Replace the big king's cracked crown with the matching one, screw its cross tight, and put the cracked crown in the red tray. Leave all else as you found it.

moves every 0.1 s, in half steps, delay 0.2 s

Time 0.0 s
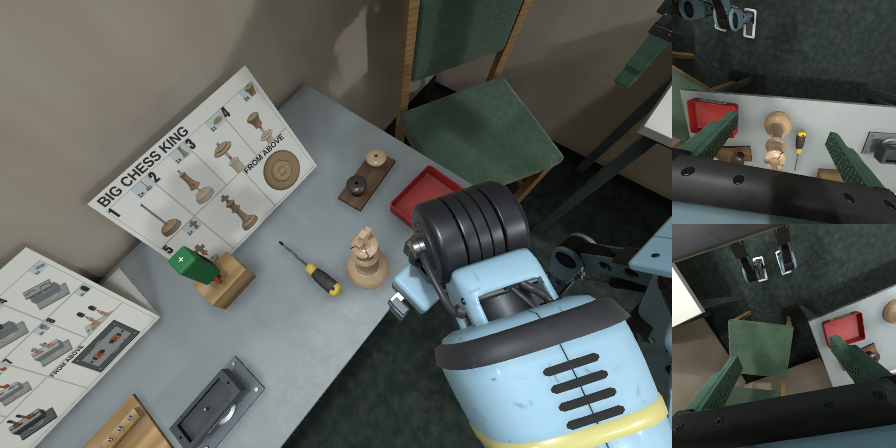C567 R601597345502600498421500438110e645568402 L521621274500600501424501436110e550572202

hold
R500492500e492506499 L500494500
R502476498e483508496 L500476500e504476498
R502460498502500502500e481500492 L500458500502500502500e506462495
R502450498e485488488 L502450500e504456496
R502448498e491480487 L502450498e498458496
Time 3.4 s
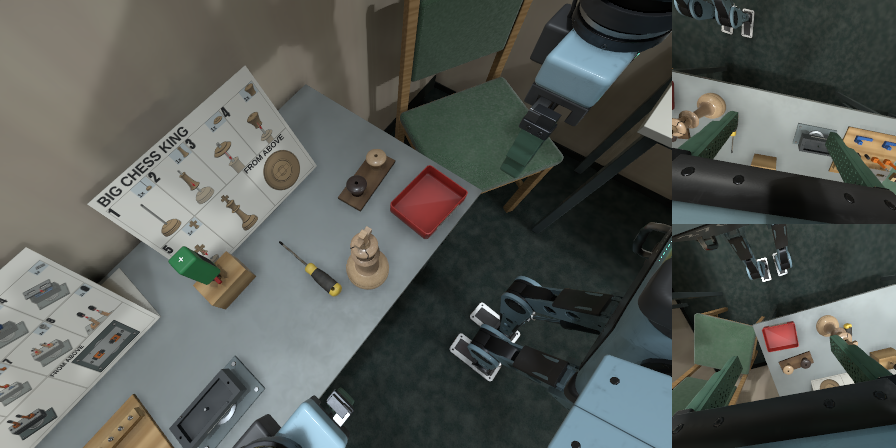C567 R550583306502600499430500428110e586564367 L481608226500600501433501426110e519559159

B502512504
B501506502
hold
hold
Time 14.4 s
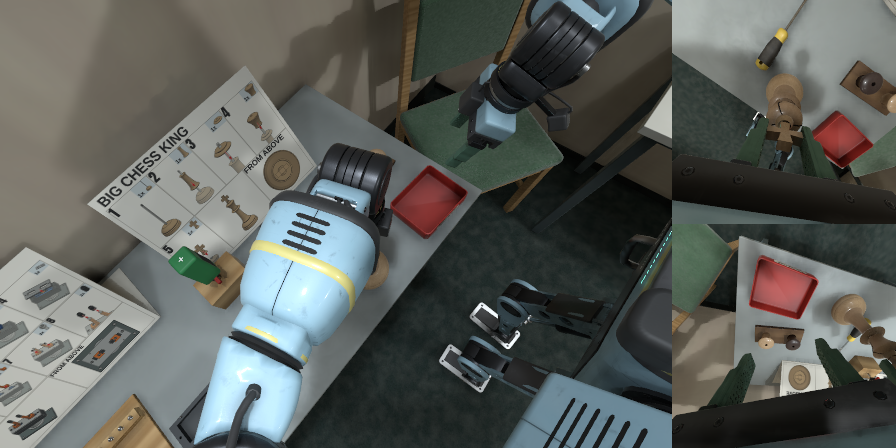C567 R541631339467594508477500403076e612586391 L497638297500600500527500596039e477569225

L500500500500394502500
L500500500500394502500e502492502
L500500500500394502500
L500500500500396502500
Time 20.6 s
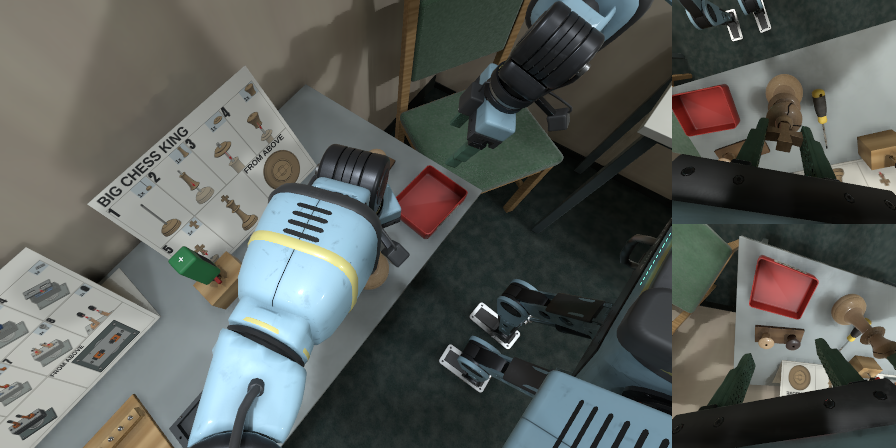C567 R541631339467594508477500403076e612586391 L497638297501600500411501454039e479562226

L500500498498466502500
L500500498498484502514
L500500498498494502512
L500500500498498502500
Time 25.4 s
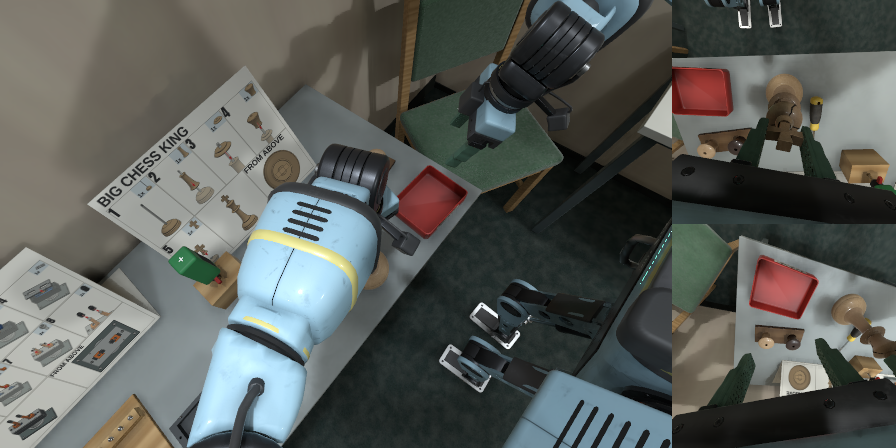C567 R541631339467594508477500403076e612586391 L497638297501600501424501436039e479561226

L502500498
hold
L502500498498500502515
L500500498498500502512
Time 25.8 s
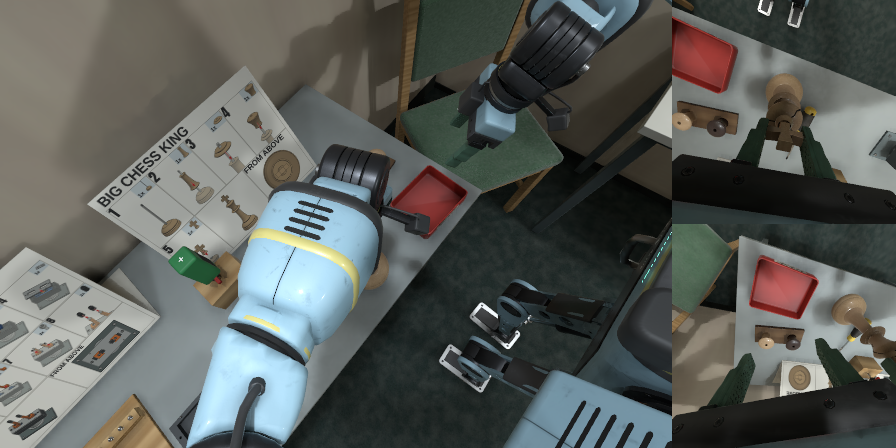C567 R541631339467594508477500403076e612586390 L497638297501600501444501417039e480560226

hold
hold
L500500500498508500500
L500500500498544500500
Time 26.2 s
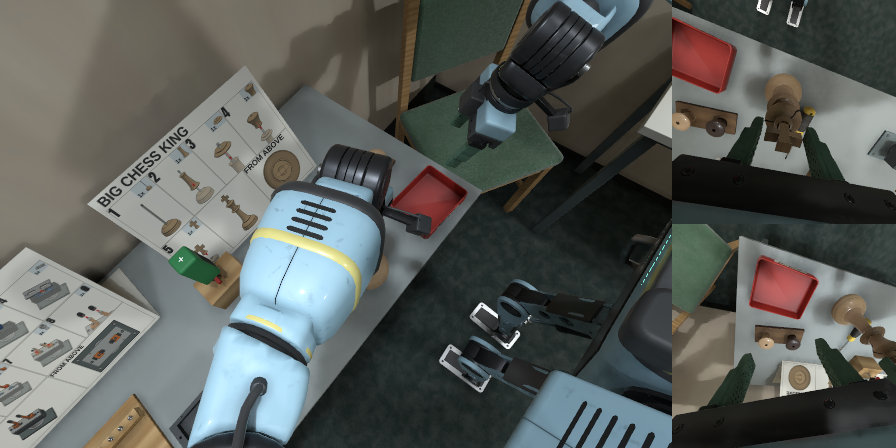C567 R541631339467594508477500403076e612585390 L497638297500600500445500417051e480560226

L500500500500584498500
L500500500500602498500e493516495
L500500500500606498500
L502500502500606500500
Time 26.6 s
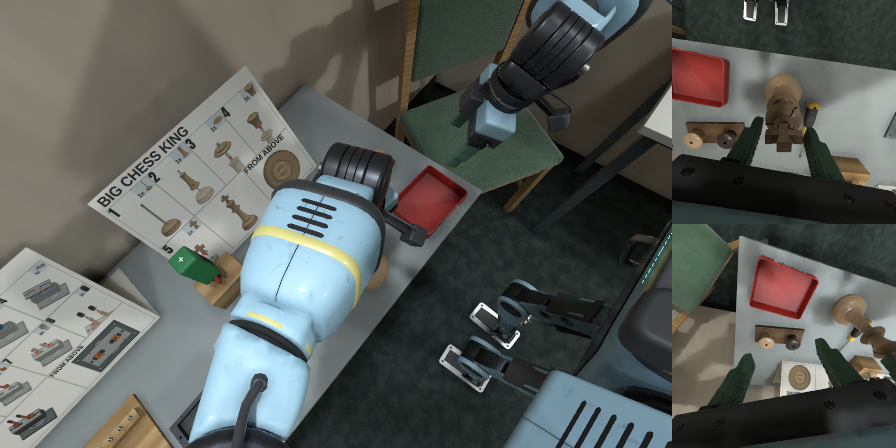C567 R541631339467594508477500403076e612585390 L497638297500600500428499431051e479561226

L500500502500606500500e496514498
L500500500500606500500
L500500500500604498500
L500498500500606500500e496516496
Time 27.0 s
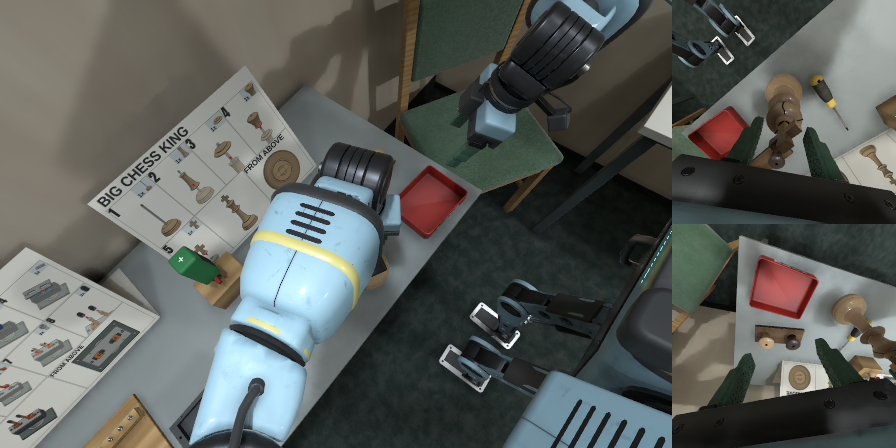C567 R541631339467594508477500403076e612586391 L498638297500600500401500512051e478564226

L500502500498606500500
L500502502500606500500
L500500502500606498500e496514498
L500498500500606498500
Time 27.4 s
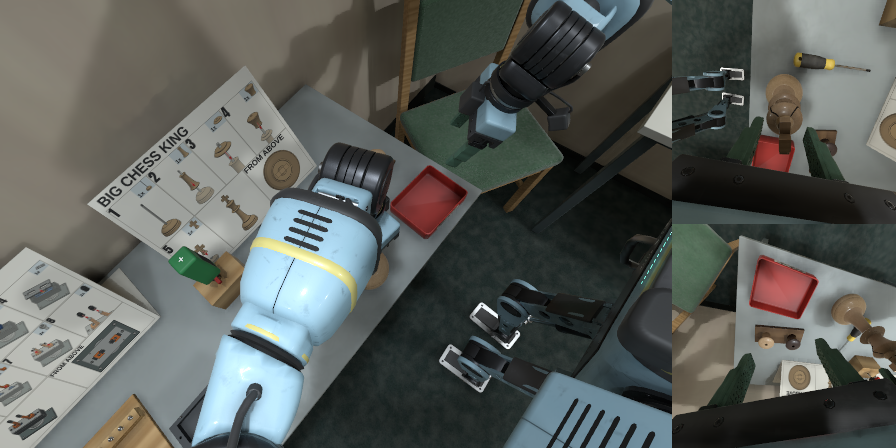C567 R541630339467594508477500403076e612585390 L497638297500600500438500579051e477567225

L500500500500606500500
L500498500500604500500e498508498
L502502500498598500500
L500502500500562500500
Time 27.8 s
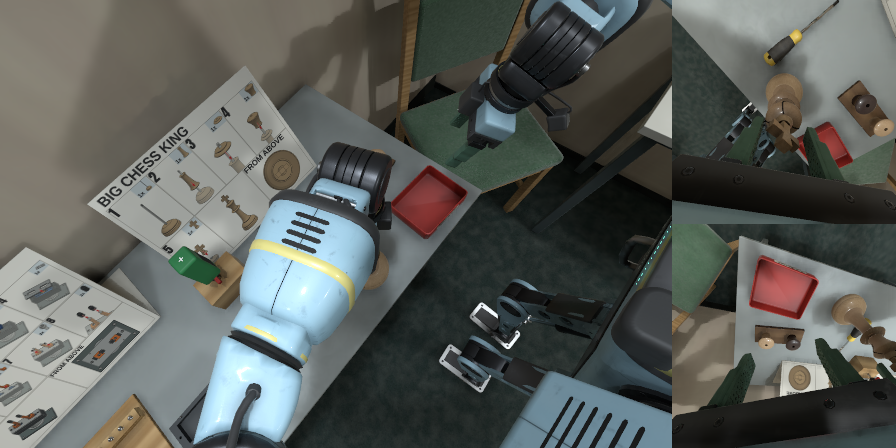C567 R541631339467594508477500403076e612586391 L497638297500600500502500600051e477569225

L500500500500524500500
hold
L500500500500500500473
hold
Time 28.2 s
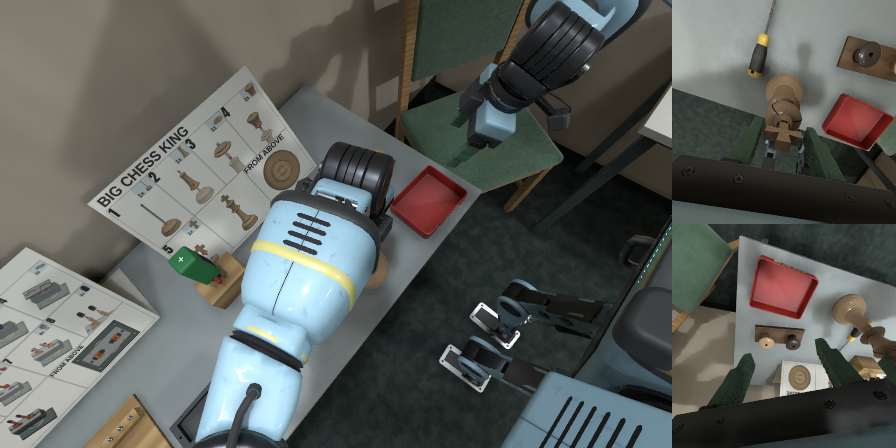C567 R541631339467594508477500403076e612586391 L498638297500600500556500583051e477570225

hold
hold
L500500502500492500500
L500500502500452500500
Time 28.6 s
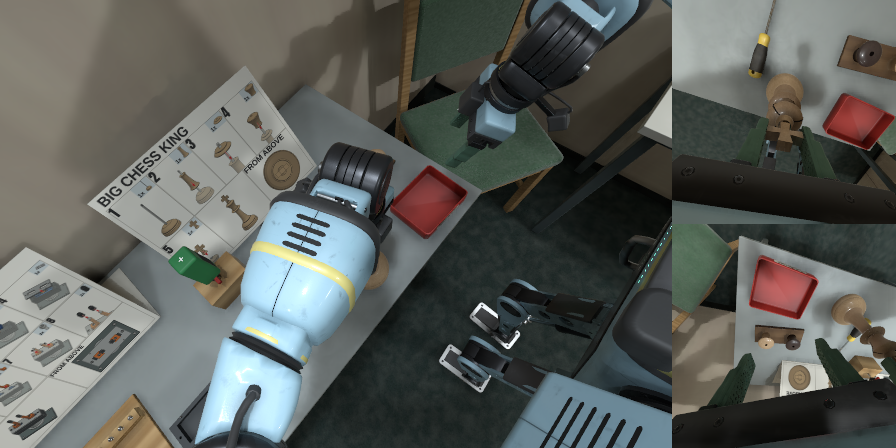C567 R541631339467594508477500403076e612586391 L497638297500600500556500583039e477570225

L500500502500410502500e502492502
L500500502500392502500
L500500502500388502500e502492504
L500500500500388502500
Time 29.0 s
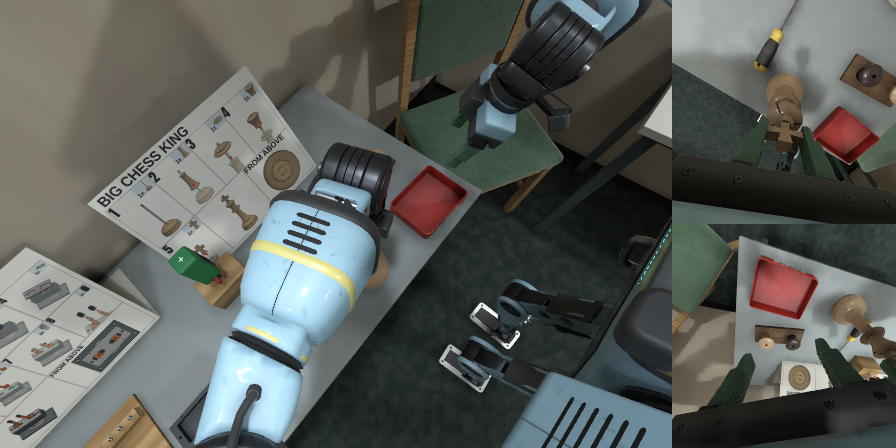C567 R541631339467594508477500403076e612586391 L497638297500600500526500597039e477569225

L500500500500388502500
L500500500500386502500e504486504
L500500500500386502500
L500500500500388502500e502492502
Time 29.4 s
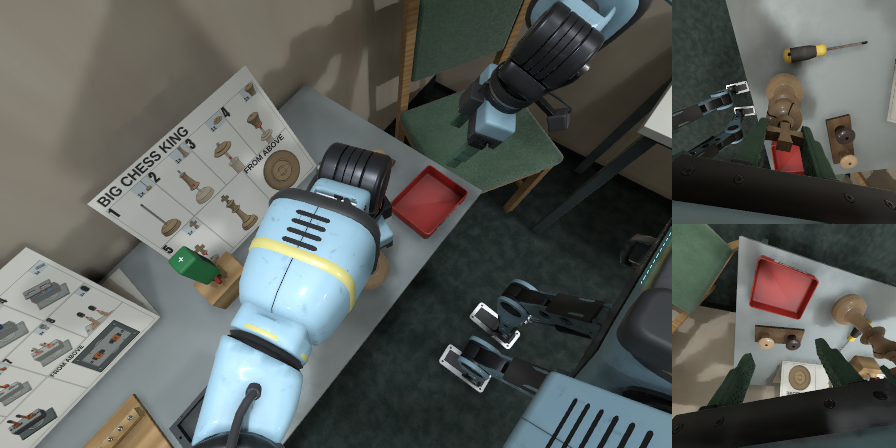C567 R541631339467594508477500403076e612586391 L497638297501600500446500584039e478567225

L500500498498388502500
L500500498498388502500
L500500498498386502500e504484504
L500500498498386502500
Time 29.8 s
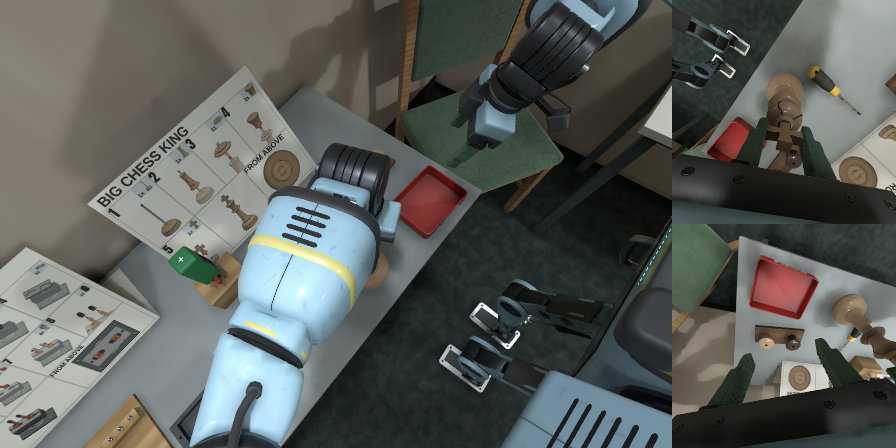C567 R541631339467594508477500403076e612586391 L497638297501600500401501516039e478564225

L500500498498392502500e504488504
L500500498498414502500
L500500498498440502500
L502500498498466502500
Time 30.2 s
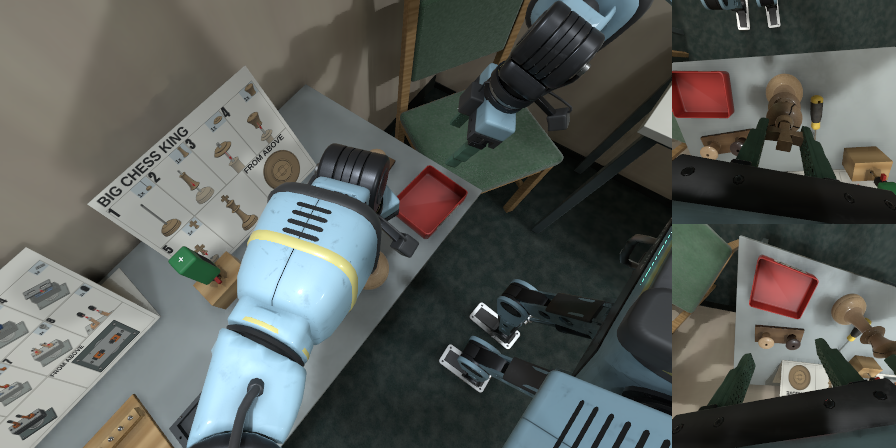C567 R541631339467594508477500403076e612586391 L497638297501600501421501438039e479561226

L502500498498484502515
L502500498496494502512
hold
hold
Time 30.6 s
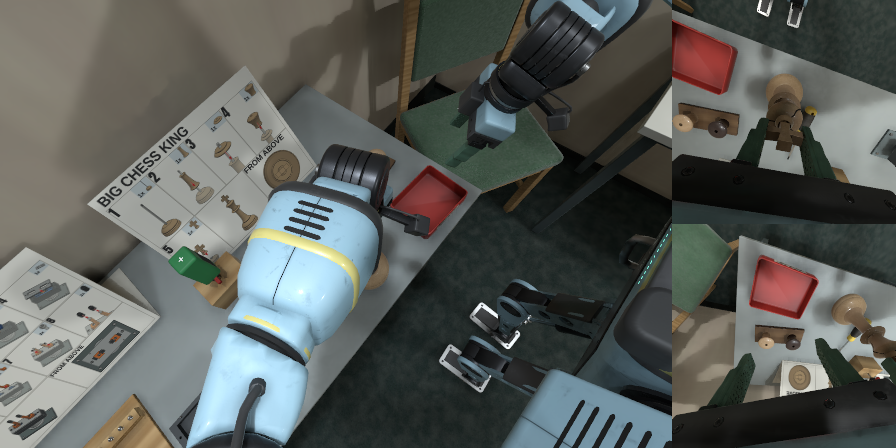C567 R541631339467594508477500403076e612586391 L497637297501600501443501418039e480560226

L498500500500508500500
L498500500500544500500
L500500500500584500500e494516497
L500500500500602500500
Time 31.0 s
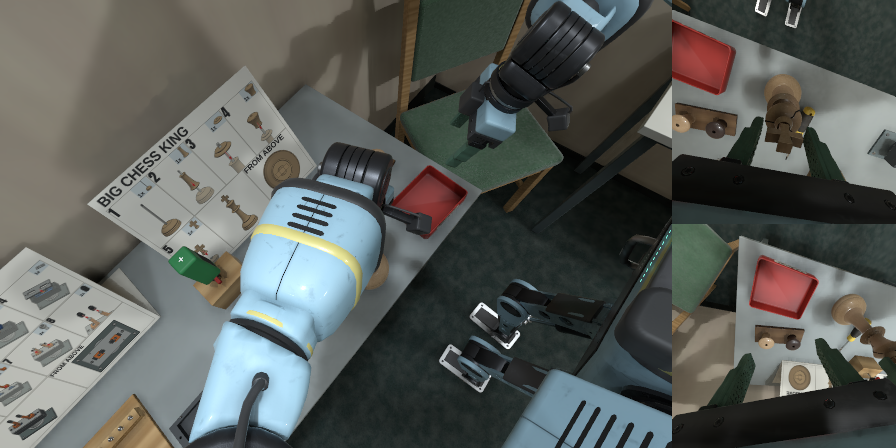C567 R541631339467594508477500403076e612586391 L498638297500600500442500418051e480560226

L500500500500606498500
L500500500500606498500e496512498
L500500502500606498500
L500500502500606500500e496518498
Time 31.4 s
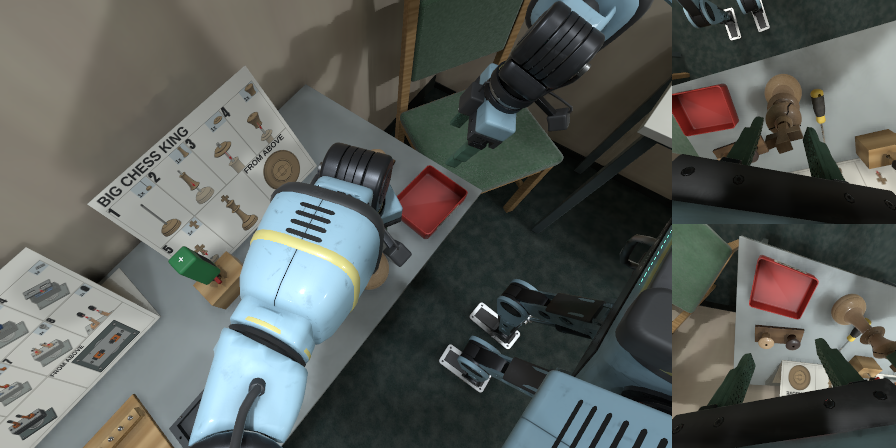C567 R541631339467594508477500403076e612586391 L497637297500600500404500473051e479562226

L500498500500606500500
L502500498498606500500
L500502500500606500500e496514498
L500500502500606498500
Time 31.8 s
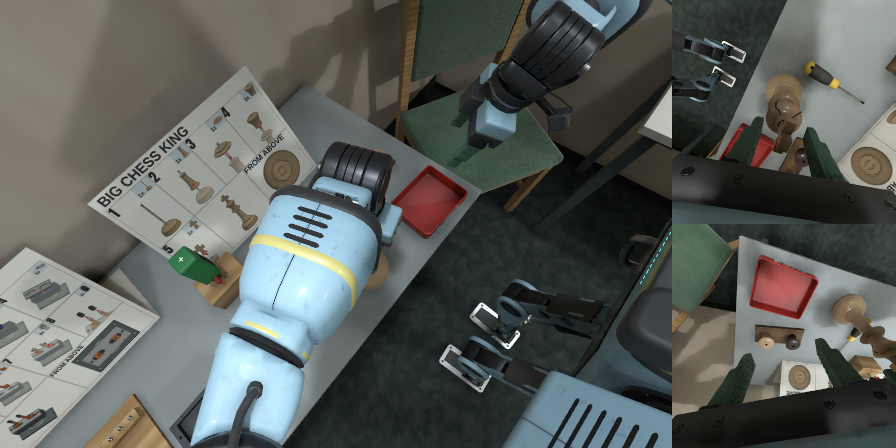C567 R541630339467594508477500403076e612585391 L497637297500600500413500549051e478565225

L500500500500604498500
L500498502500606500500e498508498
L502502500500606500500
L500500500500604500500e498510498
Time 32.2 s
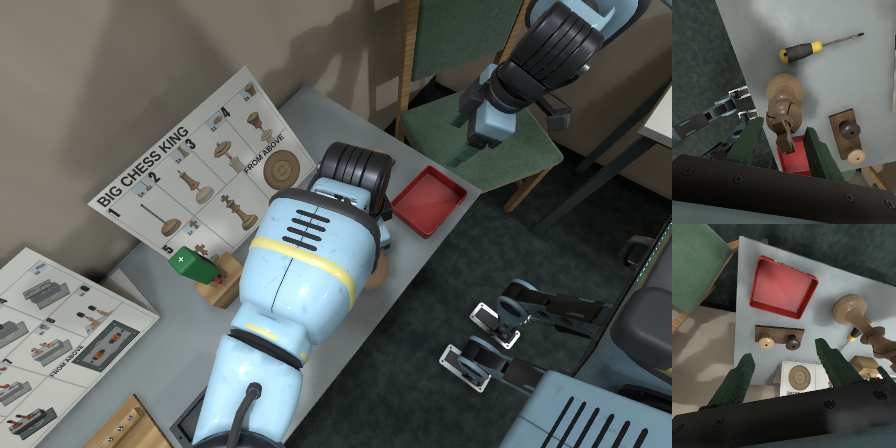C567 R541630339467594508477500403076e612586391 L497637297500600500473500596051e477567225

L500502500500598500500
L500500500500562500500
L500500500500522500500
hold
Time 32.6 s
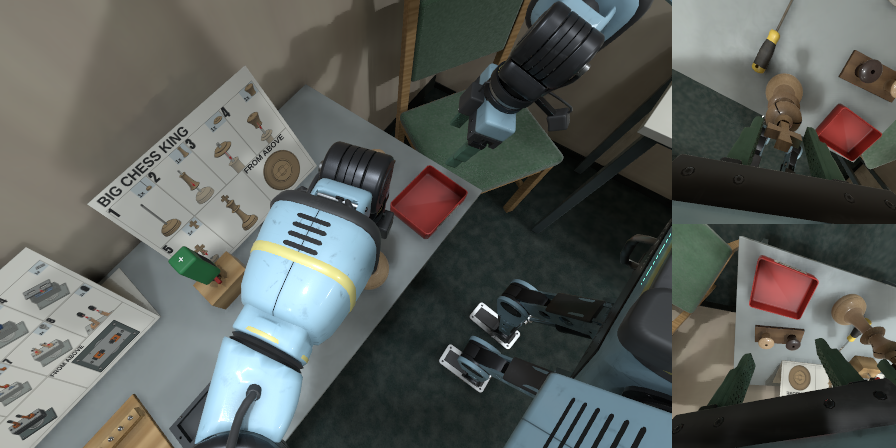C567 R541631339467594508477500403076e612586390 L497637297500600500540500592051e477570225

L500500500500500500473
hold
hold
hold
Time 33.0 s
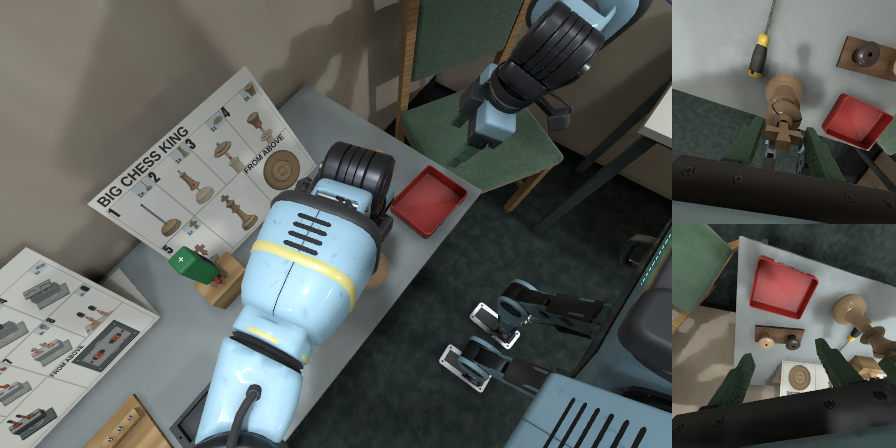C567 R541631339467594508477500403076e612586391 L497637297500600500556500583045e477570225

L500500502500492500500
L500500502500456500500e500500502
L500500502500416500500
L500500502500398500500e502492504
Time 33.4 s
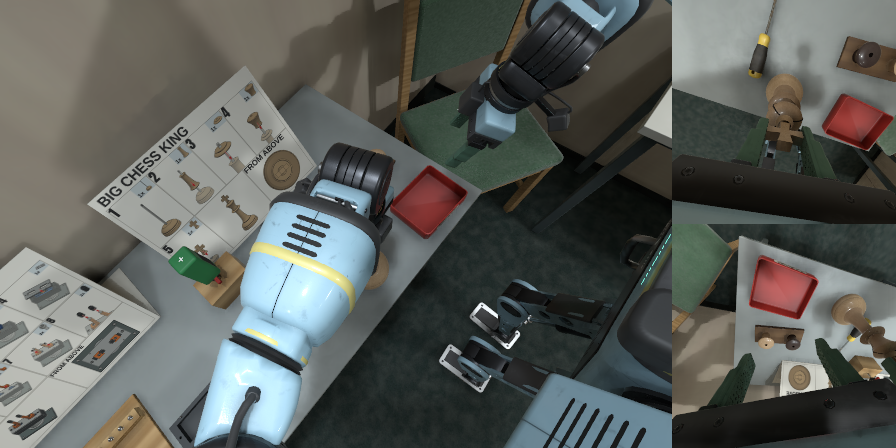C567 R541631339467594508477500403076e612586390 L497637297500600500555500584039e477570224

L500500502500394500500
L500500502500394502500e502490502
L500500500500394502500
L500500500500394502500e502492502
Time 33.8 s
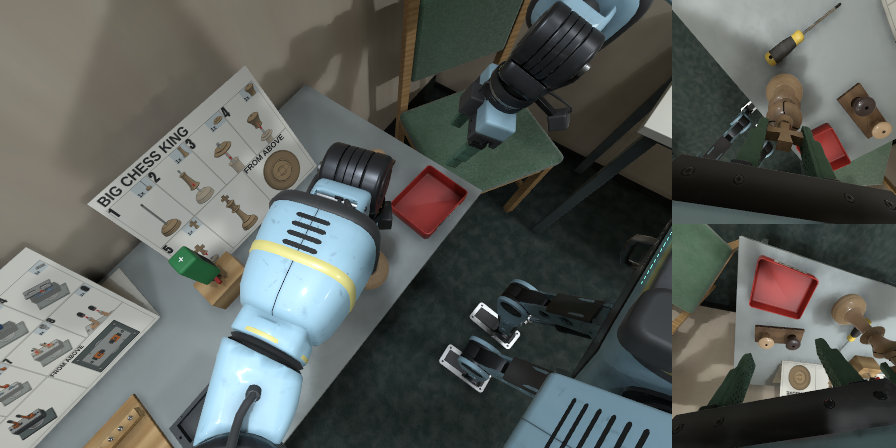C567 R541631339467594508477500403076e612586391 L497637297500600500490500599039e477568225

L500500500500394502500
L500500500500394502500
L500500500500394502500e505488506
L500500498500396502500
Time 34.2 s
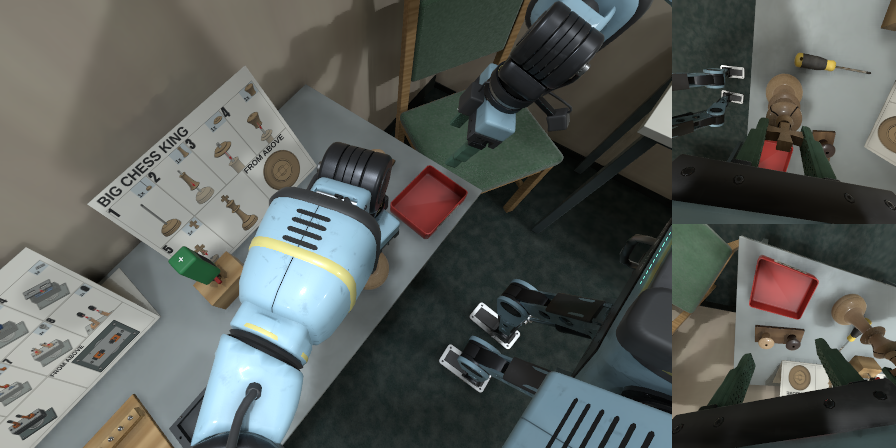C567 R541631339467594508477500403076e612586391 L497637297500600500422500563039e478566225

L500500498500394502500
L500500498498394502500e505488506
L500500498498394502500
L500500498498392502500
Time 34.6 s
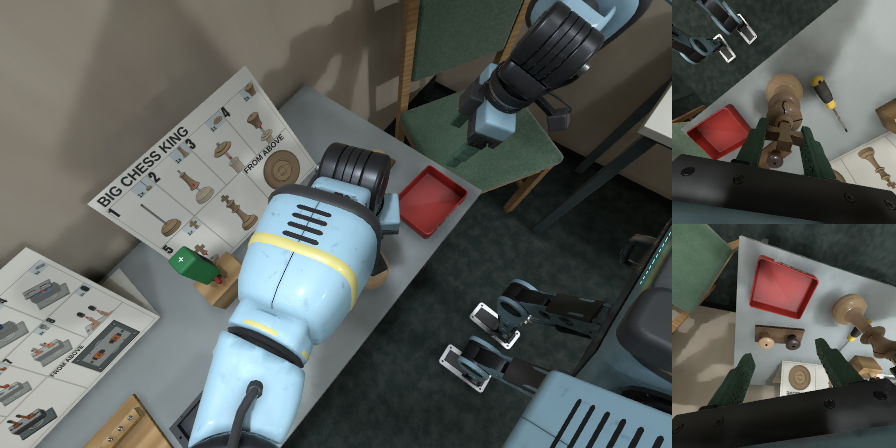C567 R541631339467594508477500403076e612586391 L497637297501600500401501489039e479563225

L500500498498402502500e504488504
L500500498498438502500
L500500498498478502500
hold
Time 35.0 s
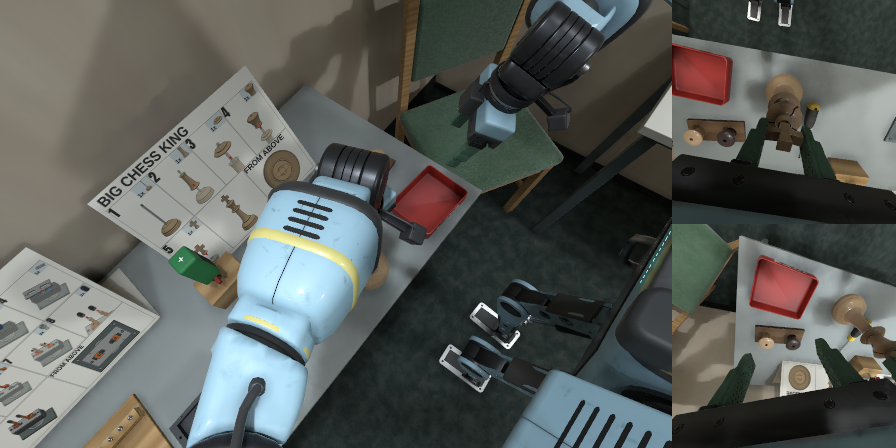C567 R541631339467594508477500403076e612586391 L497637297501600501436501423039e479561226

hold
L502500498498500502514
L502500498498500502512
hold
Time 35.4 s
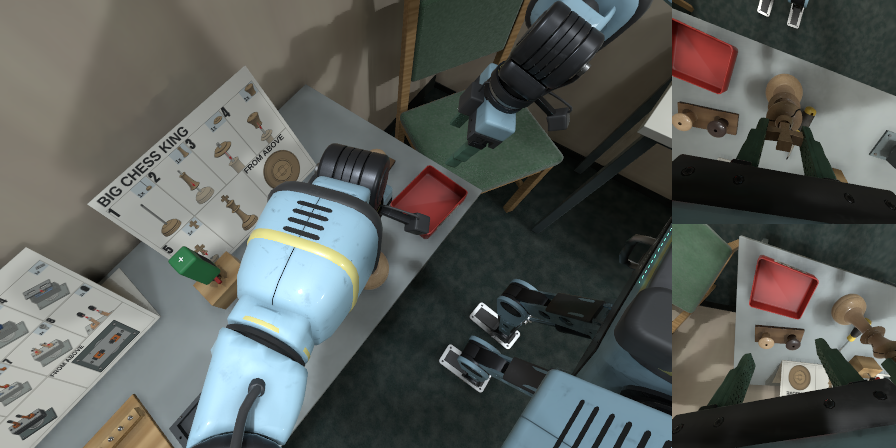C567 R541631339467594508477500403076e612586391 L497637297501600501444501417039e480560226

L498500500
L498500500498508500500
L500500500500544500500
L500500502500582500500
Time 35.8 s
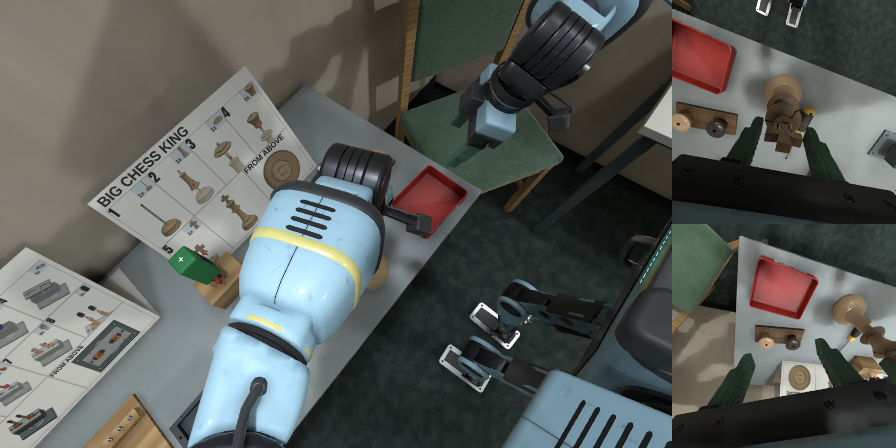C567 R541631339467594508477500403076e612586391 L497637297500600500443500418051e480560226

L500500502500602500500e494516499
L500500502500606498500
L500500500500606498500
L500500500500606500500e496516496
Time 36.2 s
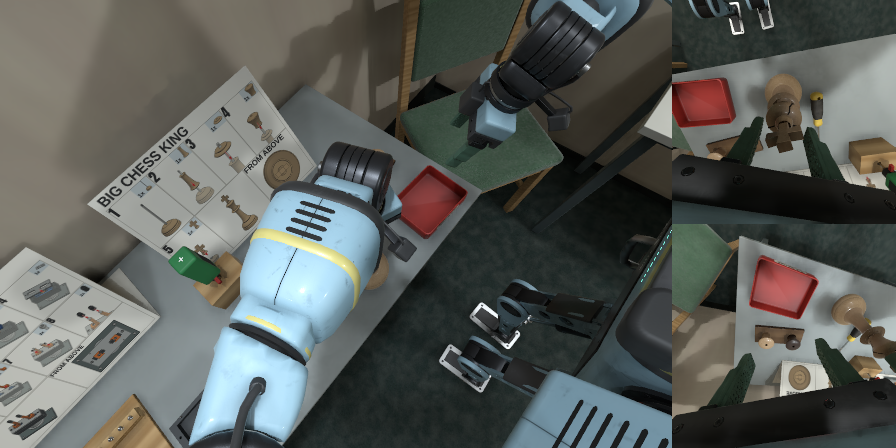C567 R541630339467594508477500403076e612586391 L498637297500600500407500464051e479562226

L500500500500604500500
L500500500498604500500
L500500500500606500500
L502500500500606498500e496516498
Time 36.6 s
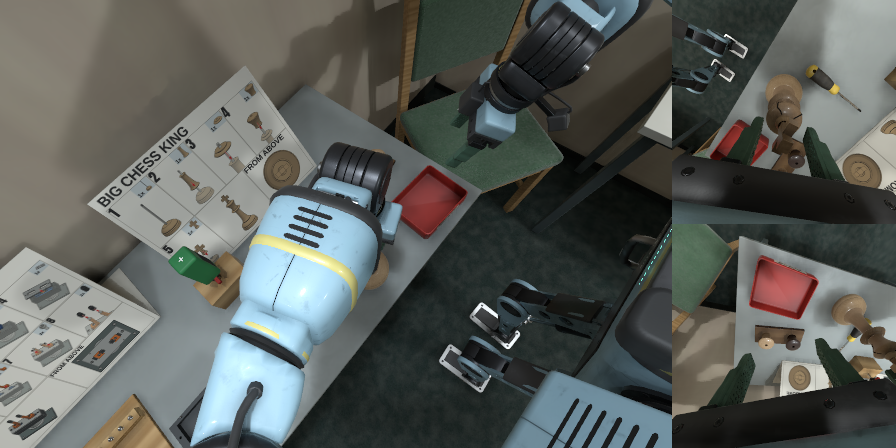C567 R541631339467594508477500403076e612586391 L497637297500600500408500540051e478565225

L500500500500604498500
L500500500500604500500
L500500502500606500500e498508500
L500500502500606500500
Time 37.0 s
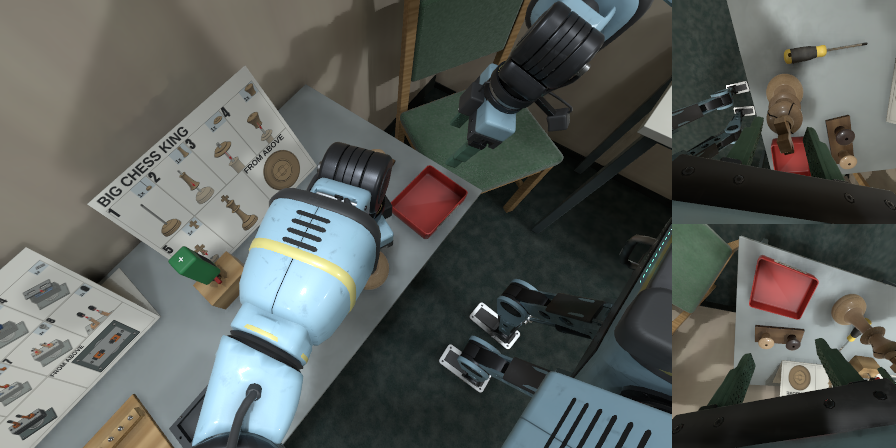C567 R541631339467594508477500403076e612586391 L497637297500600500454500589051e477567225

L500500500500606500500e496516496
L500500500500598500500
L500500500498562500500
L500500500500522500500
